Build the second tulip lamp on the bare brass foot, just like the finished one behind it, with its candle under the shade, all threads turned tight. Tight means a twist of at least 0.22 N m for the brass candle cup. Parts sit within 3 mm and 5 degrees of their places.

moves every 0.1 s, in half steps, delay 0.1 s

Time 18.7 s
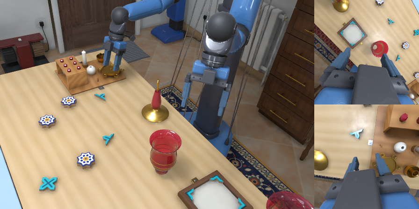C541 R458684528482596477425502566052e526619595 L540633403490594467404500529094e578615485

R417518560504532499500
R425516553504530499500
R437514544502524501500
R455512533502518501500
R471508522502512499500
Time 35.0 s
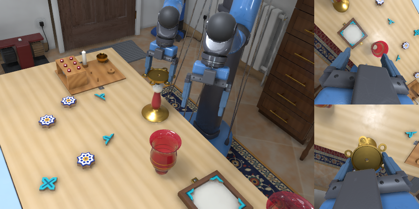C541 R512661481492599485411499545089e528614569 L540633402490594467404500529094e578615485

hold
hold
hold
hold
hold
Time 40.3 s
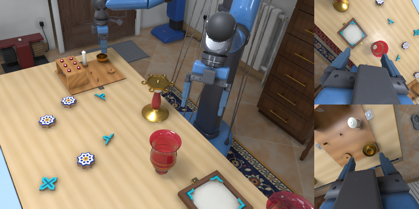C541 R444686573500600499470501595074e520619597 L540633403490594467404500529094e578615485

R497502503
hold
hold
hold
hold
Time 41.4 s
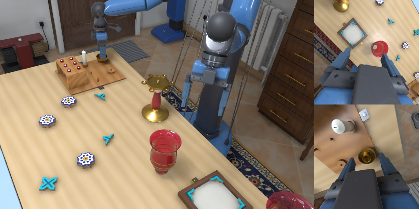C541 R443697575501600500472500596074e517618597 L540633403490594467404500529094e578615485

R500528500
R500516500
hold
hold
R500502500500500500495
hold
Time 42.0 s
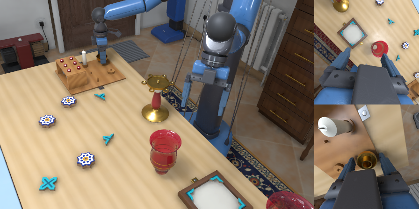C541 R443702575500600500472500596074e515618596 L540633403490594467404500529094e578615485

hold
hold
R500502500500500500495
hold
R500502500500500500495
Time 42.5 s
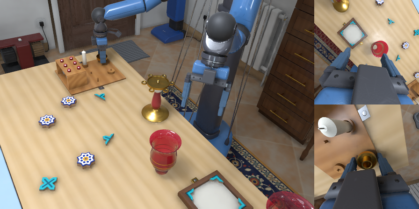C541 R443703575500600500472500596064e515618596 L540633403490594467404500529094e578615485

hold
R500502500500500500495
hold
R500502500500500500495
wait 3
R500474500
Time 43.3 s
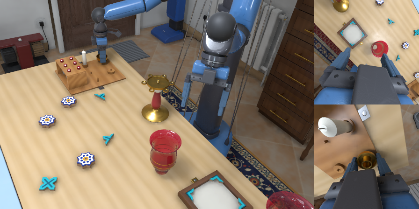C541 R443702575500600500472500596056e515618596 L540633403490594467404500529094e578615485

R503446495
R518436476500492500500
R537438453500482500500
R551446435500478500500
R556454425500474500500
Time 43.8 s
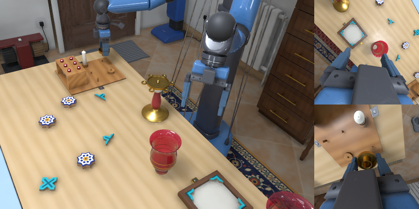C541 R448687567500600500463500593056e521619597 L540633403490594467404500529094e578615485

R558460422500472500500
R558460422498474499500
R558460422498474499500
R558460422499472498500
R560460422499474498500
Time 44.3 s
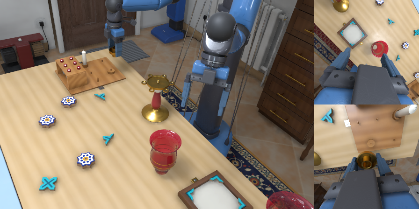C541 R464675546499600500441500580056e526620597 L540633403490594467404500529094e578615485

R559458420498474501500
R557458420498472501500
R558460422499472498500
R557460420499474498500
R559460420500474500500
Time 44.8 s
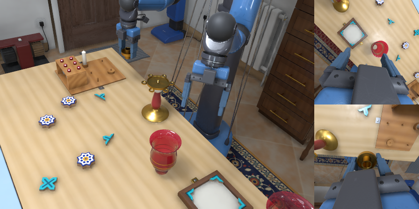C541 R481663524499600500422500562056e525619591 L540633403490594467404500529094e578615485

R561466417500472500500
R561472417499472498500
R561476417499472498500
R563480417500470500500
R562486415500470500500
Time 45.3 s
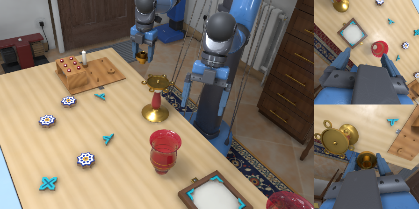C541 R498655502499600500408499539056e523616577 L540633403490594467404500529094e578615485

R561490417499472498500
R555496427499476498500
R544502440498480501500
R526514464498488501500
R510524489
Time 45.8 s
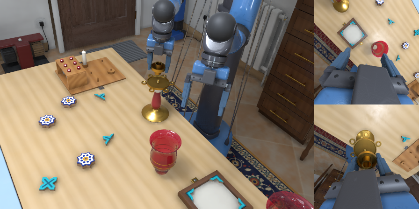C541 R512654482499600500401499517056e525610560 L540633402490594467404500529094e578615485

R500520500
hold
hold
hold
hold
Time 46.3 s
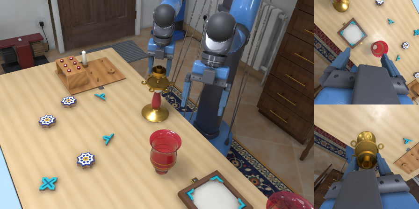C541 R512657482500600500401500517056e525609560 L540633403490594467404500529094e578615485

hold
hold
hold
R500502500
R500508500
R500512500
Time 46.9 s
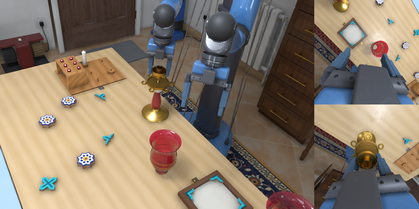C541 R512657481500600500401500517056e525609560 L540633403490594467404500529094e578615485

R501512502
R501512502
R500512500
R500512500
R500512500
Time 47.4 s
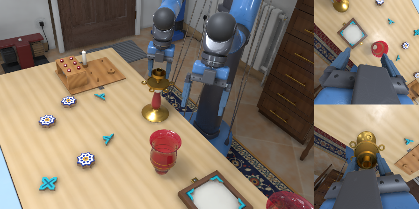C541 R512660482500600500401500517056e525610560 L540633403490594467404500529094e578615485

R500512500
R502508499
hold
hold
R502504501500546500500
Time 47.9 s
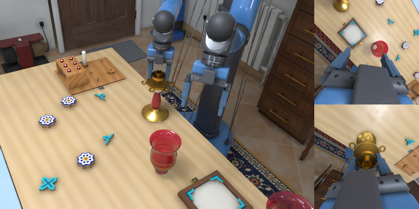C541 R512662481500600500401500517056e525610560 L540633403490594467404500529094e578615485

R502504499500592500500
R502504499500606500500
R502504499500606500500
R500504500500606500500
R500504500500608500500
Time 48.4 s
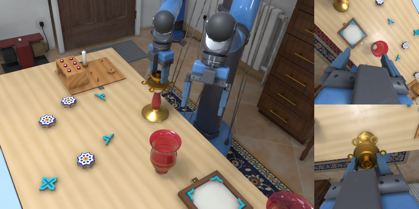C541 R512662481500600500448500586056e525610560 L540633403490594467404500529094e578615485

R500504500500608500500
R500504500500608500500
R500504500500608500500
R500504500500608500500
R501504502498608501500
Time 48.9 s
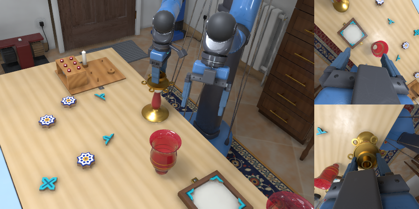C541 R512662481500600500548500588056e525610560 L540633403490594467404500529094e578615485

R501504502498608501500
R500504500500608500500
R500504500500600500500
R500504500500560500500
R500504500500520500500
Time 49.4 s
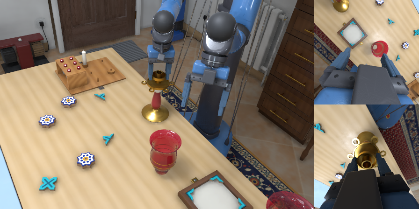C541 R512662481500600500600500510056e525610560 L540633403490594467404500529094e578615485

hold
hold
R500502500500500500500
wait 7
R500500500500500500510
R500502500500500500508
hold
hold
hold
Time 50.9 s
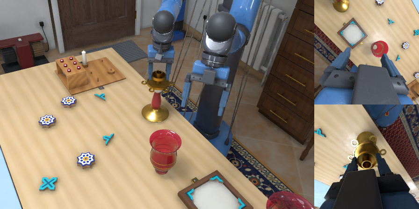C541 R512662481500600500600500506060e525610560 L540633403490594467404500529094e578615485

hold
hold
hold
hold
R501504502500454500500
R501504502500406500500
